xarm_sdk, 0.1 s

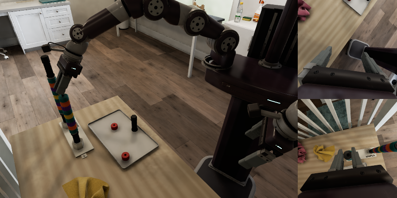R 584 -596 344, 53 -17 -83, -31 -95 0, 27. L 420 60 327, -5 -40 -92, -98 -16 12, 94. Base. Camera 873 60 763, -63 -49 -60, -61 79 0
right.set_servo_cartesian([583.6, -595.8, 344.3, -179.9, -33.7, -18.1])
right.set_gripper_position(240)
left.set_servo_cartesian([420.4, 59.7, 327.0, 172.5, -22.5, -77.9])
left.set_gripper_position(850)
base.move(0.0, 0.0, 0.0)

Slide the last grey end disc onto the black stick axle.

right.set_servo_cartesian([584.9, -597.0, 336.7, -179.9, -33.8, -18.1])
right.set_gripper_position(3)
base.move(-0.2, -0.1, 0.0)
